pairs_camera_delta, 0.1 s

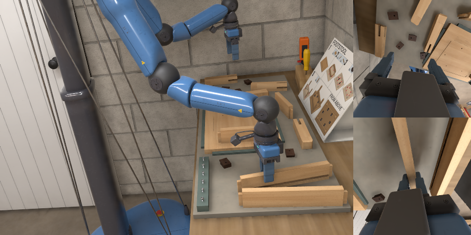R 274 175 1115, 13 89 44, 11 43 -90, 21. L 262 -296 1714, 13 89 44, 10 43 -90, 94. Base. Camera 753, -13 -89 -44

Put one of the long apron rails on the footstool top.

R: position x=+0 y=+0 z=+0 rotation rx=+0.0 ry=+0.0 rz=-0.1 grip=-21 | L: position x=+0 y=+0 z=+0 | base forward=+0 left=+0 turn_left=+0.0
